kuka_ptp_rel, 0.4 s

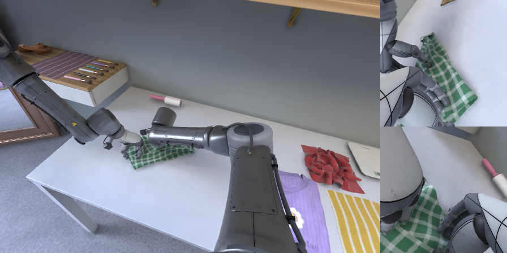R joints 76 20 -95 82 55 -48 55, 680 91 21, -16 -13 -98, 77 61 -21, 26, tips 15 29 134, 24 71 136, 7 72 135, -11 72 131. L joints 86 55 -130 113 22 -22 78, 579 178 22, -13 15 -98, -66 72 20, 26, tips 15 -29 134, 25 -72 135, 6 -72 135, -12 -73 131. Torso joints 711. Base. Camera 198 -170 673, 71 17 -69, 31 -95 8

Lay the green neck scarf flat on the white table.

R: GRIP(26.5)
L: PTP_REL {A1 -0.82, A2 1.98, A3 0.05, A4 1.40, A5 -1.33, A6 -0.39, A7 -0.48}
